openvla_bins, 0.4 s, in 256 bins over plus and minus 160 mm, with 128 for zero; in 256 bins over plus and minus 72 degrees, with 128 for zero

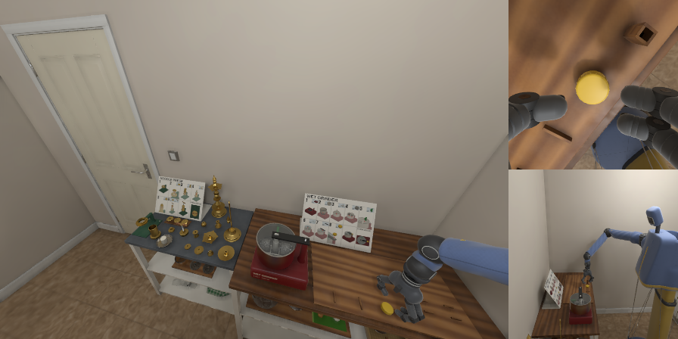R 602 582 740, 0 87 48, 27 47 -84, 49, tips 0 -36 159, 15 35 160, -15 35 160. Base. Camera 1759, -1 -87 -50

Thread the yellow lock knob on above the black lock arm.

127 139 134 128 128 128 82 128 128 128 128 128 128 128 128 128 128 128 128
